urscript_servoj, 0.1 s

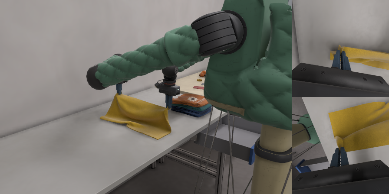R joints 71 42 -101 133 62 -84 4, 480 -82 953, 0 0 -100, 100 0 0, 4. L joints 67 13 -77 73 66 -90 -32, 872 -81 954, 0 0 -100, -100 0 0, 4. Torso joints 840. Base. Camera -353 1113 1473, 61 -73 -31, -77 -64 0
servoj([1.2326, 0.7280, -1.7556, 2.3222, 1.0902, -1.4574, 0.0762]) # right
rq_move(245) # right
servoj([1.1632, 0.2231, -1.3456, 1.2792, 1.1469, -1.5628, -0.5576]) # left
rq_move(245) # left
set_torso([0.840])
set_base([0.000, 0.000, 0.0000])

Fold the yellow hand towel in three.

servoj([1.2151, 0.7577, -1.7861, 2.3075, 1.0523, -1.4215, 0.0512]) # right
rq_move(246) # right
servoj([1.1448, 0.1885, -1.3559, 1.2336, 1.1262, -1.5345, -0.5605]) # left
set_base([0.000, 0.000, -0.0001])
